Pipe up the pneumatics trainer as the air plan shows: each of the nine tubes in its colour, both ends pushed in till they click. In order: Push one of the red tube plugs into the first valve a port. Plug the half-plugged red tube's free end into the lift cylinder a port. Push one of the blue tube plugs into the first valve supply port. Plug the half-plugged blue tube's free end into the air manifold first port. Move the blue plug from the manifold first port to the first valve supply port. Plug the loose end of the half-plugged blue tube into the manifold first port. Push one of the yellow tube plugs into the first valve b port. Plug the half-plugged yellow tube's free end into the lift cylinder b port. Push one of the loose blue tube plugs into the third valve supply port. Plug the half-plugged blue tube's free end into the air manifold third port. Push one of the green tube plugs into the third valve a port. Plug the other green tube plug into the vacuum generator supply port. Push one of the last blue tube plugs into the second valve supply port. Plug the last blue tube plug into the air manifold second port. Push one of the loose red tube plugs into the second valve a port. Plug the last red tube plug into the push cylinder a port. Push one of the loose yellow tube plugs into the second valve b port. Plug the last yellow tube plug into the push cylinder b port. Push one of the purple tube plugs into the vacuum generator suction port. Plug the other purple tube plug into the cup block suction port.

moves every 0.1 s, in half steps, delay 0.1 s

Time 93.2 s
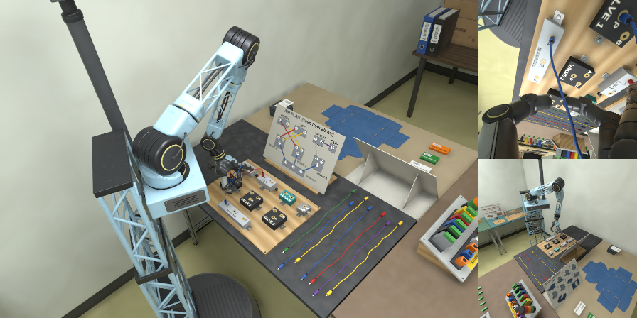C541 R464805551535591476549503587017t500479658i530622659m500519660r470624657e485635568

R618498492517552452500i500504496e531528488
R626494492524552452500i500505496r500502498e548528473
R624504490523548454500i500502499e541536479
R623508495523544454500
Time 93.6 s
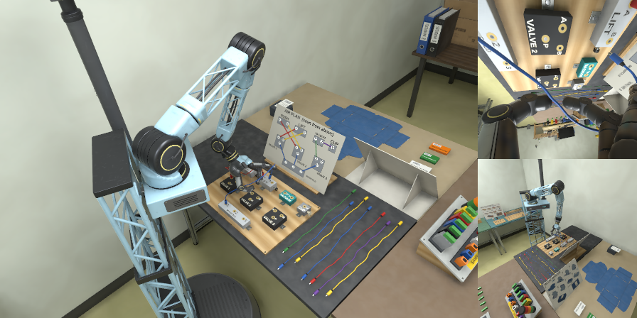C541 R488804550553579469573476564017t500479658i530626656m500519660r470624657e489641567

R621508497525540454500i500498501
R625508494527536454500
R628512492531532457500i500502498
R625514496532526459500i500503497
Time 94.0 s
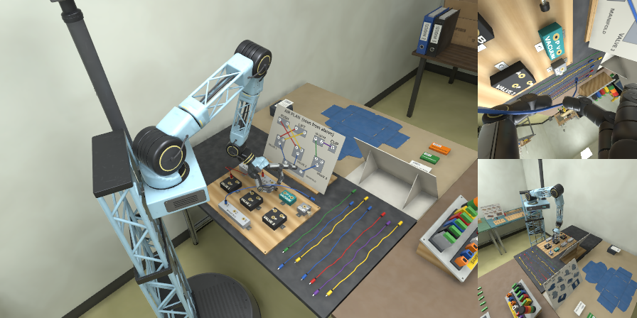C541 R514806549566566464575443534017t500479658i530621661m500519660r470624657e495648565

R625512496532522461500i500503497
R625514494535518466500i500505496e541538467
R625516494539516469500i500503497
R626520492544512474500
